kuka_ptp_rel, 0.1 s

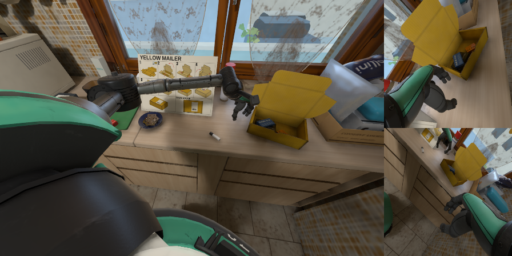R joints 44 116 -56 133 116 -35 -30, 332 -332 150, 0 0 -100, 77 64 0, 34, tips 15 22 125, 24 71 126, 6 71 126, -10 40 67, -22 39 60. L joints 72 45 -76 97 58 -58 30, 557 111 102, 1 0 -100, -90 43 -1, 51, tips 15 -14 124, 23 -80 125, 6 -80 125, -10 -41 65, -21 -39 60. Torso joints 343. Base. Head 34 46. Camera 83 45 499, 55 39 -74, 56 -83 -2

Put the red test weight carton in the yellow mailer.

R: PTP_REL {A1 -0.06, A2 -0.05, A3 -0.03, A4 -0.02, A5 -0.07, A6 0.06, A7 0.01}
R: GRIP(33.8)
L: PTP_REL {A1 0.09, A2 4.21, A3 -0.74, A4 2.72, A5 0.51, A6 0.95, A7 0.81}
L: GRIP(50.8)
